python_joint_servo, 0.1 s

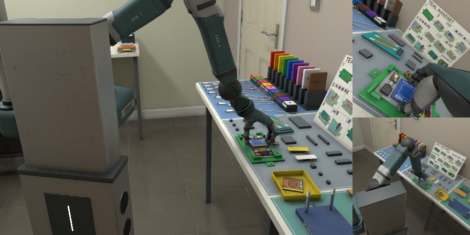R joints 67 48 114 -19 8, 285 -491 27, 8 2 -100, 27 -96 0, 57, tips 15 9 125, 21 81 125, 4 81 125. Torso joints 678. Base. Camera -832 -452 573, 90 20 -38, 21 -98 -3
arm.servo_j([1.178, 0.845, 1.984, -0.339, 0.144])
arm.gripper.move(0.057)
arm.move_thumb(0.015, 0.009, 0.125)
arm.move_index(0.021, 0.081, 0.125)
arm.move_middle(0.004, 0.081, 0.125)
torso.move(0.678)
base.move(0.000, 0.000, 0.000)

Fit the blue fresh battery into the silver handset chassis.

arm.servo_j([1.178, 0.841, 1.985, -0.336, 0.145])
arm.move_thumb(0.015, 0.010, 0.125)
arm.move_middle(0.004, 0.082, 0.125)
